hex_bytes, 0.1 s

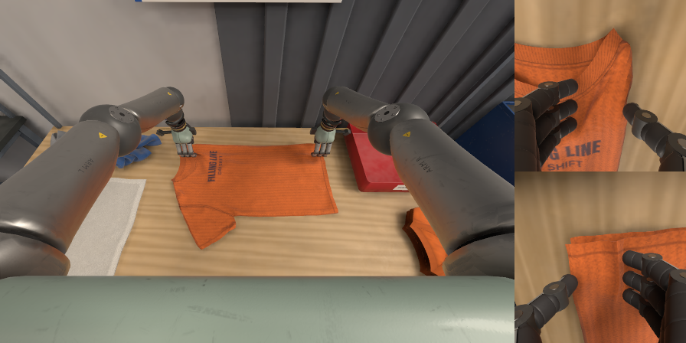R 266 722 587, -1 99 11, 0 11 -99, 47, tips 0 -33 145, 23 31 147, 0 32 147, -23 31 147. L -295 723 585, 0 99 10, 0 -10 99, 48, tips 0 33 145, 23 -31 147, 0 -32 147, -23 -32 147. Base. Head 0 57. Camera 1580, 0 84 54, 100 0 0

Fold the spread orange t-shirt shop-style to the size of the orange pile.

8038367A37E38017FEA0A8008008008008008008008008008008008008087C97A481B800800A01800800800800800800800800800800800800800800800800800
